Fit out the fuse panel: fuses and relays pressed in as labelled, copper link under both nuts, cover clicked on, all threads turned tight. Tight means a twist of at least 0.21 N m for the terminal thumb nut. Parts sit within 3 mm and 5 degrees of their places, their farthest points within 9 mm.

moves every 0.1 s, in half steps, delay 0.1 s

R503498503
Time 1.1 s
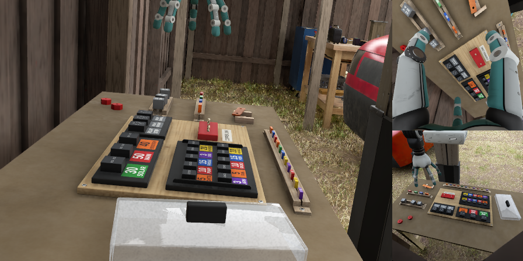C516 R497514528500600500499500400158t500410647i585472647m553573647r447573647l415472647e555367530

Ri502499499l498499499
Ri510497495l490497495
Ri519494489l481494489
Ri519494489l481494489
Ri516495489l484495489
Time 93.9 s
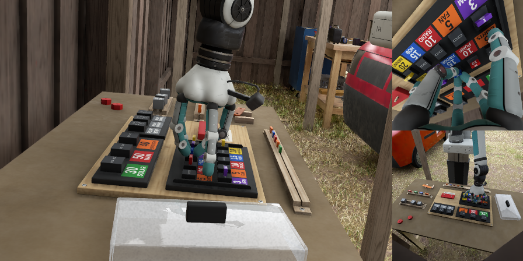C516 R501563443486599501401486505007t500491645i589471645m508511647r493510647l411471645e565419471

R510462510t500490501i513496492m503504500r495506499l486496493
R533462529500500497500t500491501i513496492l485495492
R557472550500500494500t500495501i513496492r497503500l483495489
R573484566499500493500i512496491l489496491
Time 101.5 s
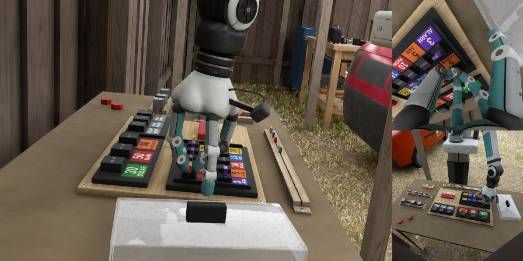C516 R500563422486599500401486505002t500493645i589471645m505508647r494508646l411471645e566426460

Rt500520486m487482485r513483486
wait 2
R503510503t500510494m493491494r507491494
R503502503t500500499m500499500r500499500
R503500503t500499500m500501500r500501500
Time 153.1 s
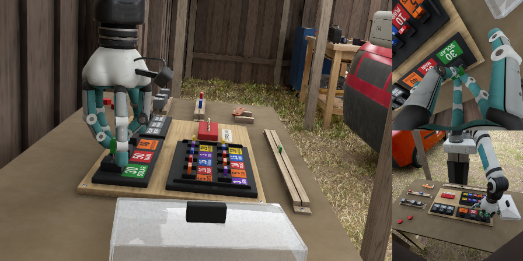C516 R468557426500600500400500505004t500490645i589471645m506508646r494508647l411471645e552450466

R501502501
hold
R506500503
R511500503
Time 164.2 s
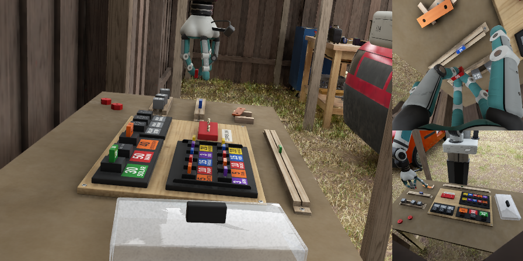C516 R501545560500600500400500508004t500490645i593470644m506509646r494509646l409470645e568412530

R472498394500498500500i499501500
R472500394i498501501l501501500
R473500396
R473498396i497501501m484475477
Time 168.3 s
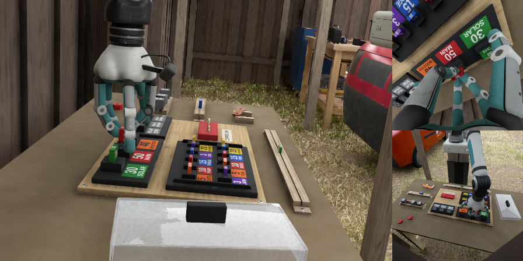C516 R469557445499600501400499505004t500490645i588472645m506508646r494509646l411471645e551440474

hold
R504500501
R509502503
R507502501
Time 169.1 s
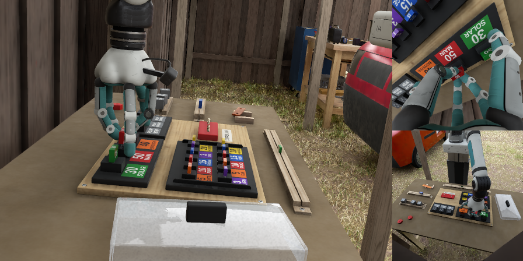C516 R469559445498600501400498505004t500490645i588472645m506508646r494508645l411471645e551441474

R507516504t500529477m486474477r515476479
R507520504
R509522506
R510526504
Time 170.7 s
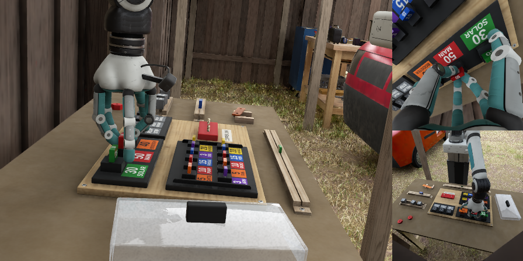C516 R469561445499600502400499505010t500487646i589471645m507511646r492511646l410471644e551442474

R501472501t500486501i513496492m507509501r493509501l484495490
R503460506t500486501i513496492m508510501r492510501l485495490
R505454530t500490501i511496492m507509501r493509501l488496491
R508456558500498500500i509497494l492497493
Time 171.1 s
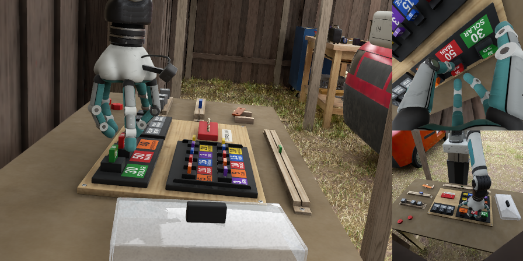C516 R469555446498600502400498505035t500473646i602467637m514520647r485520646l395466635e552437476

R508470586i508497494l495498495
R511488600499496499500i506498495l497499497
R511498606
R511498606
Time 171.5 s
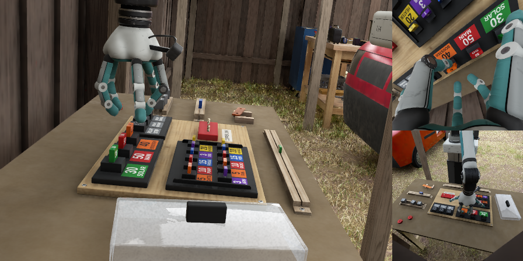C516 R471550464499600501400499502045t500469647i612464630m518525647r482525647l388464630e553429485

R511498606501496499500i502499498
R511498606
R510498605500496500500
R508498606i501500499
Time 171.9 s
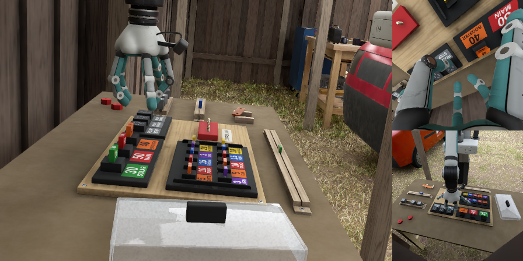C516 R473550486500600501400500500045t500469647i612463630m518525647r482525647l387463629e554425496

R510498607500498500500
R511498606500498500500
R511498606500498500500
R511498606500496500500
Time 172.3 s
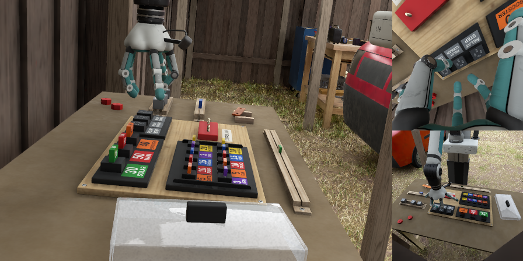C516 R474550509499600500400499498045t500469647i613463629m518525647r482525647l387464629e554423507

R511498606
R511498606501498499500
R511498606501498499500
R510500602500496500500
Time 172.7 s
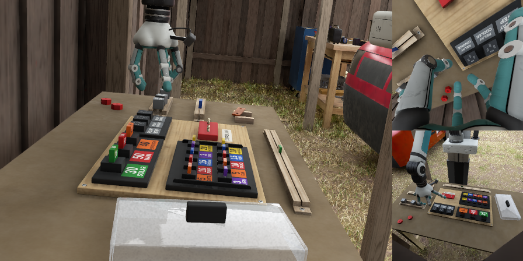C516 R476550531500600500400500496045t500469647i613463629m518525647r482525647l387464629e555424518

R509514588
R508526569500498500500
R505532538
R503530514
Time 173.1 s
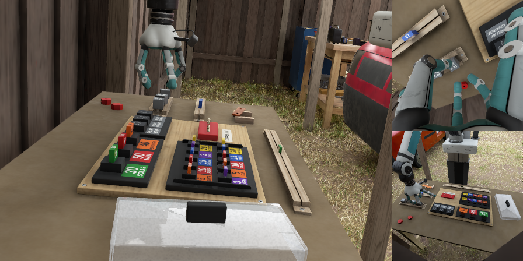C516 R478554548500600499400500494045t500469647i613463629m518525647r482525647l387464629e554429526

R503520500
R501508499
hold
hold
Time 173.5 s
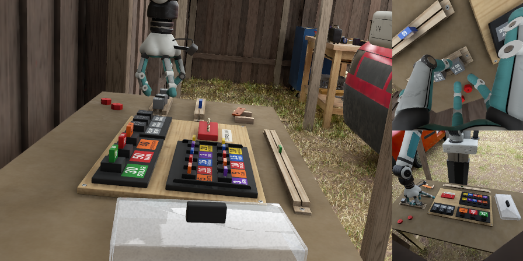C516 R478558549500600500400500494045t500469647i613463629m518525647r482525647l387464629e554431526

hold
hold
hold
R501498499
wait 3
R503512500500504497500
R501524501500506494500
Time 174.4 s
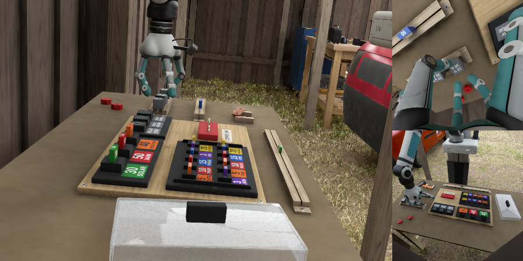C516 R477558549500600500400500494045t500469647i613463629m518525647r482525647l387464629e553432526

R501528501
R503522500
R504514499
R503504500
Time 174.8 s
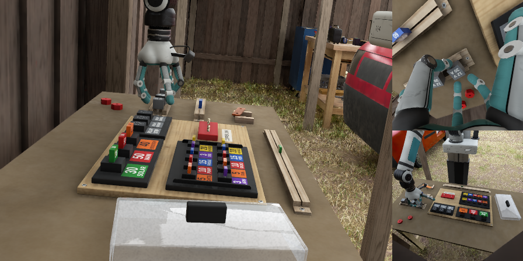C516 R478564549503600500400503497045t500469647i613463629m518525647r482525647l387464629e551436527

hold
hold
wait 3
R504500501499502504500t500503500m497496500r502497500
R506500503500502508500t500505500m496495500r503496500
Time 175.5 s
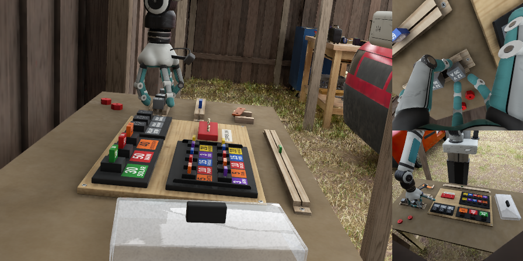C516 R477564549502600500400502497045t500469647i613463629m518525647r482525647l387464629e551435527

Rt500505500r503496500
Rt500505500m496495499r503496500
Rt500505500m496495499r503496500
Rt500505500m497495500r503496500
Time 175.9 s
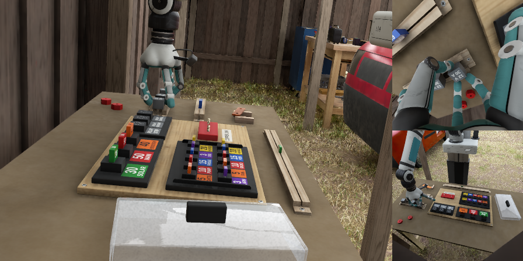C516 R478564549499600500400499498033t500475647i613463629m514519647r485520647l387464629e552434527

Rt500499500m500499500r503495500
Rt500502499m499498499r501499499
Rt500515493i497501503m492489493r507490494l502501502
Rt500528483i494502505m486481486r513482486l504501504
R501494499t500534476m482475480r517476481l506502505
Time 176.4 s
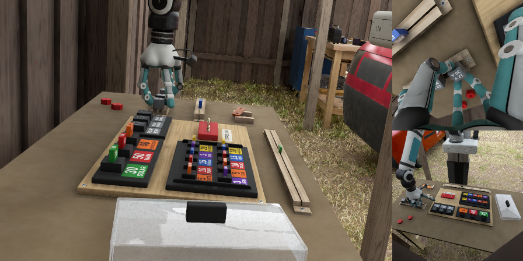C516 R478564549499600500400499498027t500478647i612464630m512517646r488518646l388464630e552434527

R501486499t500532477i494502505m484475481l506502505
R503470500i494502505m485474481r514476482l506502505
R503456497i494502505m486474481l506502505
R500440480i494502504l506502504
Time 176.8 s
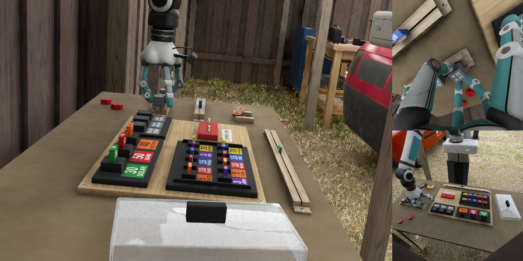C516 R478560549499600500400499498025t500479646i605466636m510517646r490517645l395466635e554430526

R497436458i494502504m487474481r512476483l506502504
R492454428500502500500i495502504r512475483l506502504
R490480404499504499500i494502504l507502504
R489496391499504499500
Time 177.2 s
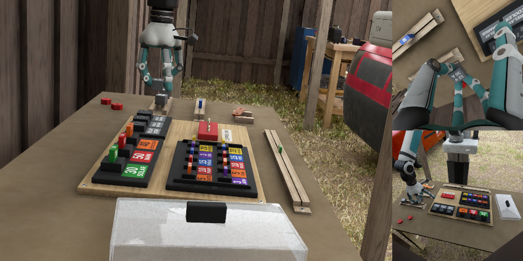C516 R477550538499600500400499499025t500479646i599468641m510517646r490517645l402468640e555424519

R489498391500504500500i500499500m488473481r512475483l507502504
R490498393500504500500i500500499r511475483l506502503
R490498393500504500500
R487498393i501500499
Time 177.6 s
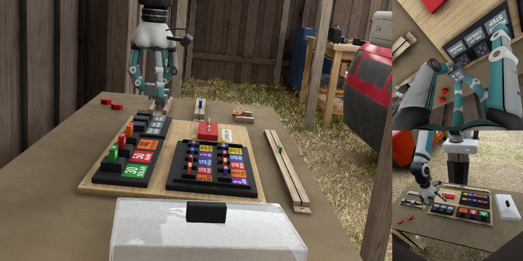C516 R474550514500600500400499502025t500479646i596469643m510517646r490517645l409470644e554424507

R489500394499504499500i497501501m488473481
R492506405499504499500i495502502
R493514421500504500500
R495522453i496501502m489472481r510474483
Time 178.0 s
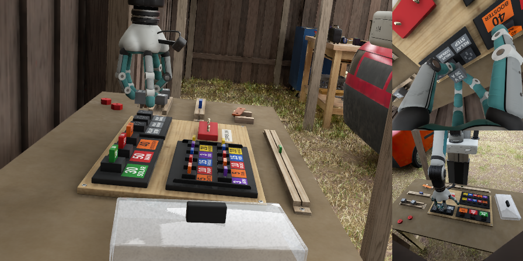C516 R471551493500600500400500504025t500479646i592470644m510517646r490517645l411471645e552427497

R498526482
R501516499
R503506503
R503500503
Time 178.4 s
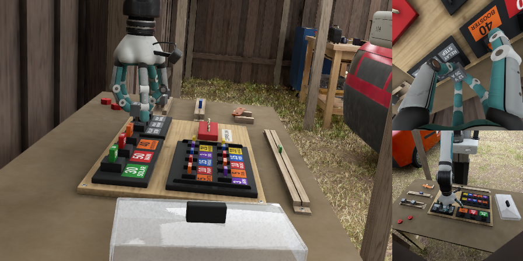C516 R471556488500600501400500505025t500479646i590471645m510517646r490517645l411471645e551430496

Rm490472481r509474484
hold
hold
hold
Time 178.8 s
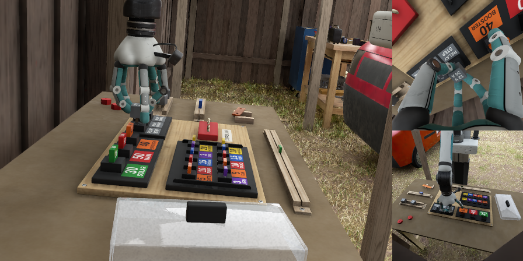C516 R471556488500600500400500505025t500479646i589471645m510517646r490517645l411471645e551430496

hold
hold
R501498504r508474484
hold
R503498503
Rm491472481r507474484
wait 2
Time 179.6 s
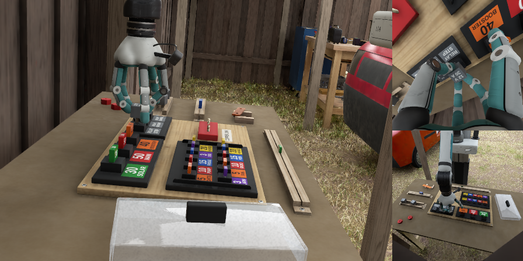C516 R471556488500600500400500505025t500479646i589471645m510517646r489517645l411471645e551430496

R504500501
R504504501499500501500
R504506501m492472482r506475485
R503504503
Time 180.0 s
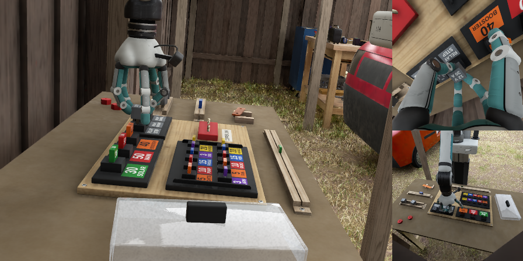C516 R471557488499600500400499505025t500479646i589471645m510517646r489517645l411471645e551430496

R503502506
R501502507
R499502504
R499502499
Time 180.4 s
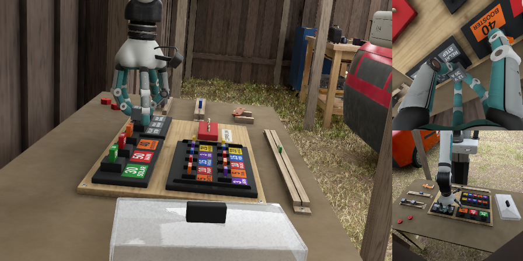C516 R471558489499600500400499505025t500479646i589471645m511516645r489517645l411471645e550431496

R501504499
R507506499t500532477m493472482r505475485
R507510501
R509516503
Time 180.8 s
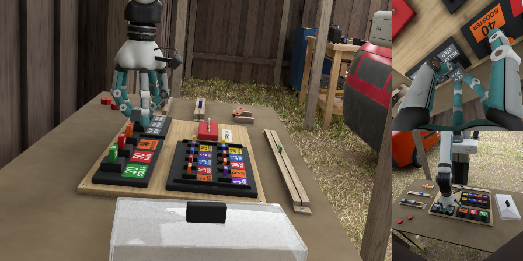C516 R471558488499600500400499505024t500478646i589471645m510516645r489516645l411471645e550431496

R509520503
R510522504
R511526503m494472483r504475487
R511530503m484477482r515477483
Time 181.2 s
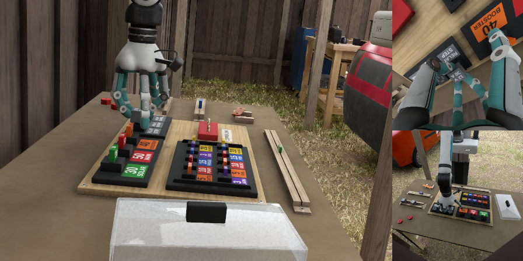C516 R471559488498600500400498505024t500478646i589471645m510516645r489516645l411471645e550432496

R511530503
R511526503
Rt500530479
hold
R510518501t500523486m490480488r510481488
R506510503t500508496m497493497r503493497
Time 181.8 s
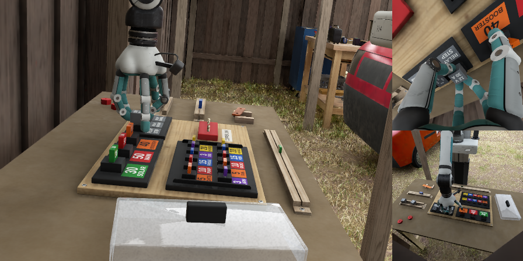C516 R471561488499600500400499505024t500480644i589471645m507519645r492518645l411471645e550432496

R503502503t500499500m501500500r499500500
R501500501
Rt500499500m501500500r499500500
Rm501500500r499500500
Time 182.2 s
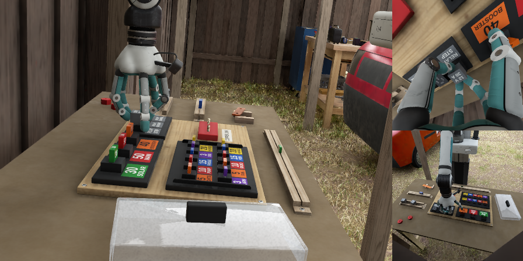C516 R471561488500600500400500505028t500477645i589471645m508520645r491520645l411471645e550433496

R503498503t500498500m502502500r498502500
R503492503t500494500i508498496m507506500r494506500l492497496
R503486503t500491501i513496492m510506501r491506501l485495491
R501474501t500493501i516495490m508504501r493504501l484495490
R503462506t500497501i513496491m504501501r496501501l486496490
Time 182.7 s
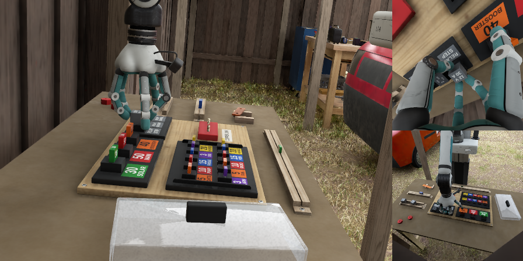C516 R471559489499600500400499505042t500471645i597468641m515525646r485525646l402468640e550431496

R506456528500502500500t500500501i510497493l490497492
R508458558500506500500i508497494l492498494
R511474583500508500500i506498495l495498496
R511488597500508500500
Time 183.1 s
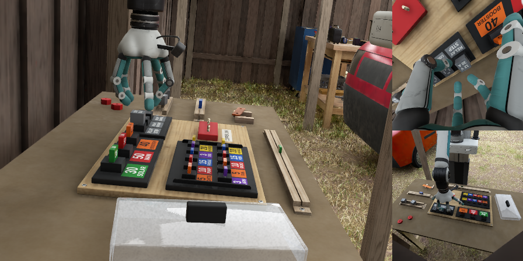C516 R472551496499600500400499508045t500469647i611464631m518525646r483525646l389464630e553425501

R511498603501508501500
R511498606501508501500
R512500605500508500500
R512498605500508500500
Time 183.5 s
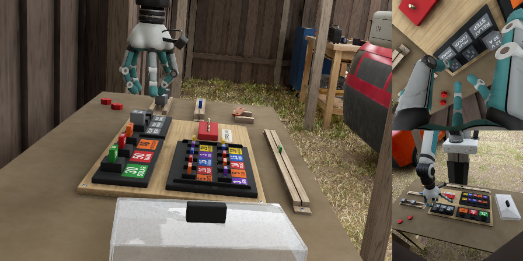C516 R474550518499600500401499513045t500470647i612464630m517525646r483525646l387463629e554424512

R514498603500508500500
R514498603501508501500
R512500605501508501500
R511500603501508501500
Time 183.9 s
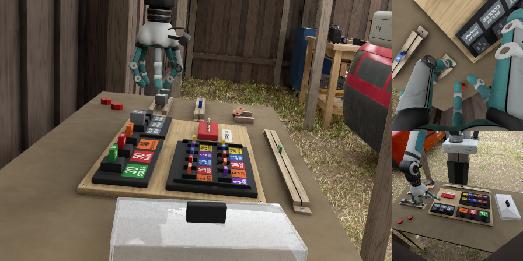C516 R476550540498600500402498519045t500470647i612464630m517525646r483525646l387463629e556425523

R511506600500508500500
R511518592500508500500
R509540565
R505556532503502500500
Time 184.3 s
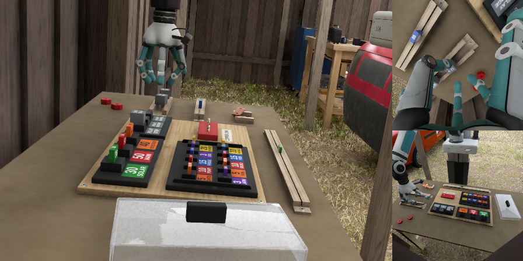C516 R478553561498600500403499525045t500470647i612464630m517525646r483525646l387463629e556431532

R502552510
R501538501
R503518500
R504506499
